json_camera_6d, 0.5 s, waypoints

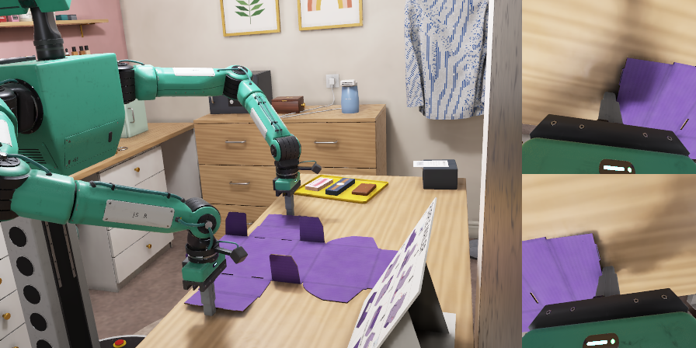R -110 288 1081, 7 96 28, -35 29 -89, 0. L 92 122 1589, 8 96 28, -35 29 -89, 0. Base. Camera 586, -8 -96 -28
{"right": {"position": [-0.110, 0.288, 1.081], "rotation": [0.933, 0.036, -0.357, -0.352, 0.290, -0.890], "gripper": 0.000}, "left": {"position": [0.092, 0.122, 1.589], "rotation": [0.932, 0.023, -0.362, -0.353, 0.289, -0.890], "gripper": 0.000}, "base": [0.000, 0.000, 0.000]}

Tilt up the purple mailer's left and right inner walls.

{"right": {"position": [-0.103, 0.244, 1.093], "rotation": [0.933, 0.034, -0.359, -0.353, 0.291, -0.889], "gripper": 0.000}, "left": {"position": [0.080, 0.094, 1.554], "rotation": [0.932, 0.021, -0.362, -0.352, 0.288, -0.890], "gripper": 0.000}, "base": [0.000, 0.000, 0.000]}
